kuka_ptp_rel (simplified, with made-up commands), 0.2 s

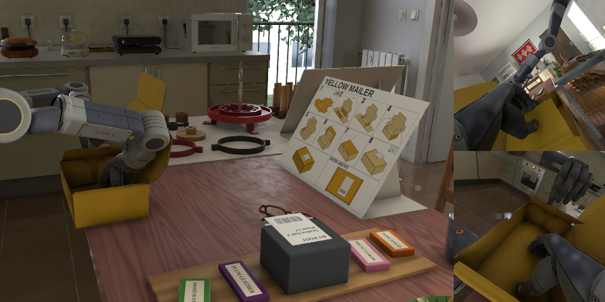R joints -13 60 -6 12 46 -84 -87, 525 27 769, -26 0 -97, -13 99 3, 73, tips 15 3 124, 21 90 126, 4 90 125, -13 93 121, -27 92 108. L joints 17 33 8 58 74 -110 -93, 494 151 882, 4 -67 -74, -5 74 -67, 33, tips 15 -25 124, 21 -73 125, 4 -73 125, -13 -74 122, -28 -75 109. Torso joints 581. Base. Camera 391 -1042 1219, 36 89 -30, 93 -37 1

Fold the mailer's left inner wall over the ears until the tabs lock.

R: PTP_REL {A1 -0.01, A2 0.05, A3 0.00, A4 -0.09, A5 0.00, A6 0.03, A7 -0.02}
R: GRIP(73.2)
L: PTP_REL {A1 1.23, A2 0.04, A3 -1.78, A4 2.19, A5 -4.55, A6 0.27, A7 0.40}
L: GRIP(40.9)
L: SET_thumb({thumb_x 0.1, thumb_y 4.2, thumb_z 0.1})
L: SET_ring({ring_x 0.0, ring_y -1.1, ring_z 0.0})
L: SET_little({little_x -0.5, little_y -1.0, little_z 0.0})
